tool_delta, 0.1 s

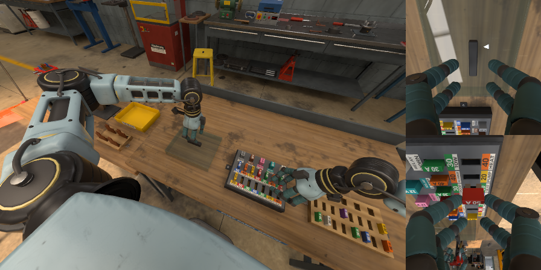R 255 471 142, -41 89 18, -41 0 -91, 26, tips 18 -21 131, 19 21 131, -19 17 130, -19 -17 130. L -37 473 366, 0 100 0, 42 0 91, 38, tips 19 27 131, 19 -27 131, -19 -27 131, -19 27 131. Base. Camera 586, 0 79 61, 100 0 0

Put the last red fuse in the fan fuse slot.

R441497530500499500485t500503499i500496499m500500500r500500500 L500500500500500500499t500500499i500500500m500500500r500500500 B500500500
